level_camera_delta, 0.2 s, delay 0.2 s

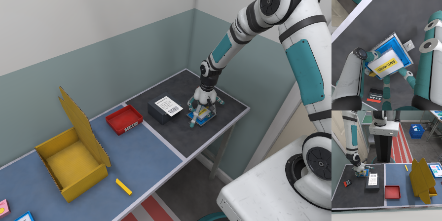R 199 751 736, 0 100 0, -68 0 74, 60, tips 0 -37 147, 113 -37 129, 22 31 147, -22 31 147, -113 -37 129. Base. Camera 1582, 2 71 70, 100 -3 0

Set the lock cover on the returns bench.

R500500500500500500479t500536480i492502507m481473485r519473485l507502506 B500500500
